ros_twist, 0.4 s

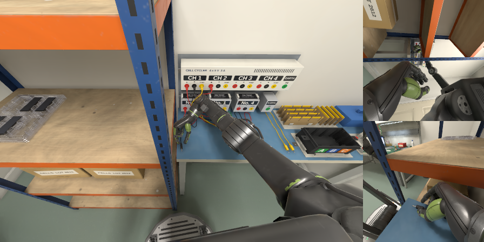R 467 -69 33, -64 10 -77, 5 100 8, 7, tips 15 31 124, 16 63 126, 6 44 74, -10 41 66, -21 39 60. L 71 213 47, -6 -75 66, -96 22 15, 10, tips 15 -34 125, 21 -59 126, 4 -59 126, -13 -60 122, -28 -62 109. Base. Head -9 49. Camera 98 -11 611, 65 -10 -75, -15 -99 0

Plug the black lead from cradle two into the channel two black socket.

right_twist: {linear: {x: -0.002, y: 0.004, z: -0.043}, angular: {x: -0.37, y: 0.03, z: 0.00}}
right_gripper: {position: 0.007}
right_thumb: {thumb_x: 0.000, thumb_y: 0.000, thumb_z: 0.000}
right_index: {index_x: 0.000, index_y: 0.000, index_z: 0.000}
right_middle: {middle_x: 0.000, middle_y: 0.000, middle_z: 0.000}
right_ring: {ring_x: 0.000, ring_y: 0.000, ring_z: 0.000}
right_little: {little_x: 0.000, little_y: 0.000, little_z: 0.000}
left_twist: {linear: {x: 0.000, y: 0.001, z: 0.000}, angular: {x: 0.00, y: 0.00, z: 0.00}}
left_gripper: {position: 0.010}
left_thumb: {thumb_x: 0.000, thumb_y: 0.000, thumb_z: 0.000}
left_index: {index_x: 0.000, index_y: 0.000, index_z: 0.000}
left_middle: {middle_x: 0.000, middle_y: 0.000, middle_z: 0.000}
left_ring: {ring_x: 0.000, ring_y: 0.000, ring_z: 0.000}
left_little: {little_x: 0.000, little_y: 0.000, little_z: 0.000}
cmd_vel: {linear: {x: 0.000, y: 0.000}, angular: {z: 0.000}}
head: {pan: 0.00, tilt: 0.00}
